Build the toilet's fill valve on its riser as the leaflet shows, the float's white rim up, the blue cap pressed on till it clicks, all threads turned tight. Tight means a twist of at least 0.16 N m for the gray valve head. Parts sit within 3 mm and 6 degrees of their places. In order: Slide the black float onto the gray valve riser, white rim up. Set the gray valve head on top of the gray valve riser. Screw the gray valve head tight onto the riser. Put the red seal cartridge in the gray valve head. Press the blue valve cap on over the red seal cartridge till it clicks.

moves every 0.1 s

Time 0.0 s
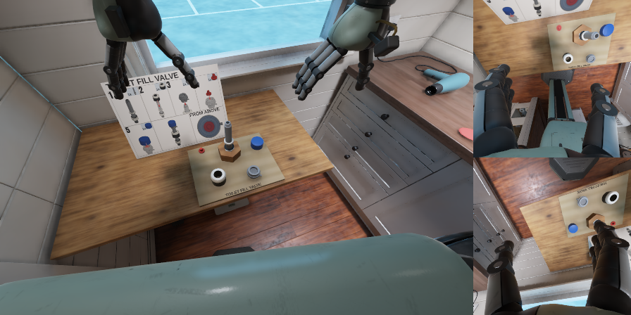C555 R550558343500600501401500489126t500425645i523574647m500574647r477574647e594484279 L455552334500600499599500510126t500576645i523426647m500426647r477426647e410479270

R500499499 L500499499
B500500494
L499500498 B500500480
B500500463
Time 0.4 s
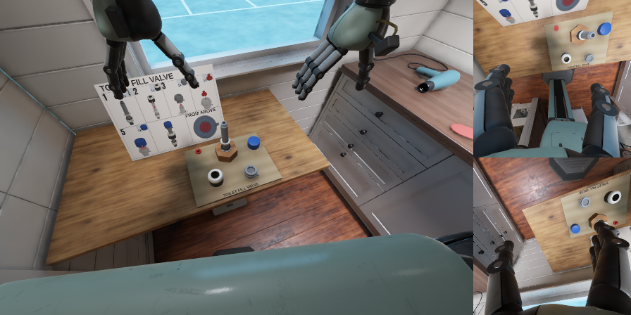C555 R551558343500600501401500489126t500425645i523574647m500574647r477574647e594484279 L455552334501600499599499510126t500576645i523426647m500426647r477426647e411479270

B500500449
B500500443
B500500445
R499499498 L500499499 B500500454
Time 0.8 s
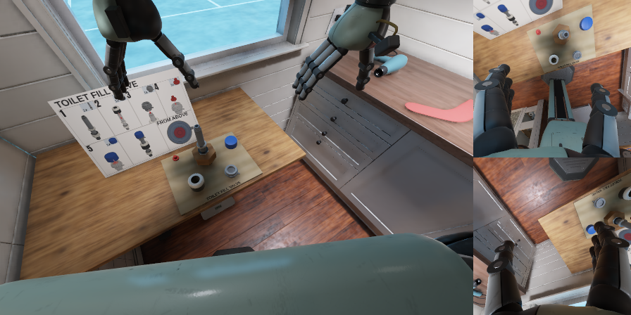C555 R551558343500600501401500489126t500425645i523574647m500574647r477574647e592484281 L455552334500600499599500510126t500576645i523426647m500426647r477426647e409479269

B500500469
hold
hold
hold
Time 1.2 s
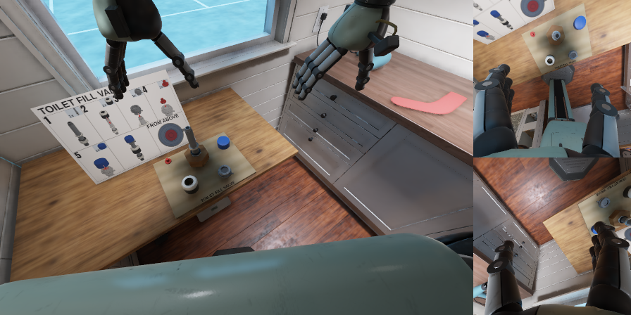C555 R550558343500600501401500489126t500425645i523574647m500574647r477574647e594484279 L455552334500600499599500510126t500576645i523426647m500426647r477426647e410479271

hold
hold
L501500498500499500500
L500505497500493500500t500496500i500504500m500504500r500504500
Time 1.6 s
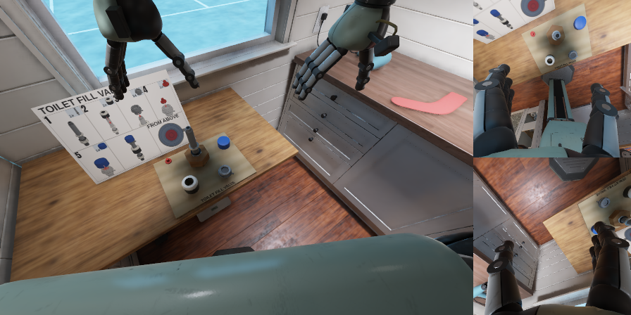C555 R550558343500600501401500489126t500425645i523574647m500574647r477574647e594484279 L455553334500600499599500512126t500576645i523426647m500426647r477426647e410479271

L499513495500485500500t500493500i500507500m500507500r500507500
L498527492500474500500t500490500i500510500m500510500r500510500
L499540489501465500500t500489500i500510500m500510500r500510500
L499548487501460500500t500491500i500511500m500511500r500511500
